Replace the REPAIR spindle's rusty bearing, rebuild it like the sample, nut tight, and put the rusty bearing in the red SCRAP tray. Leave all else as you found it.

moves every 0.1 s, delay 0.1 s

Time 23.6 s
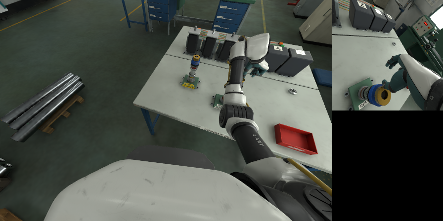C560 R614613374500600500597500526045t517524623i523584625m506584625r490540566l479539560e563596297

R482501474500510499500t498491501i500495500m500495500
R487498478500507499500t494505500i500497501m500497500l500500499
R487497488500503500500t495525497i500492500m500492499r500500498l501501498
R490497497t499538491i499487499m500488497r500500497l501500497
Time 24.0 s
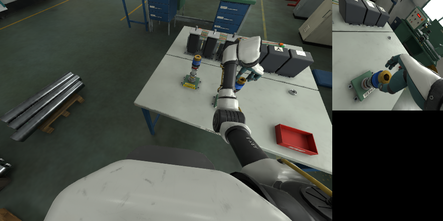C560 R608614367500600500599500514052t518513625i523581626m506581625r490540566l478539559e560601295

R494498500t498498500i500499500m500499500r500500501l500500501
Rt498491500r500500502
Rt498488500i500504500m500505501r500500502l500500502
Rt499493500m500502501
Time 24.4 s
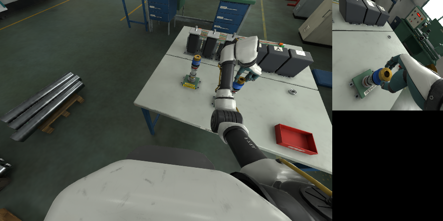C560 R606614366500600500599500514046t515517624i523578626m506578625r490540566l478539559e558602295

Rt500498500i500501500m500501500
Rt500501500
R497497499
hold
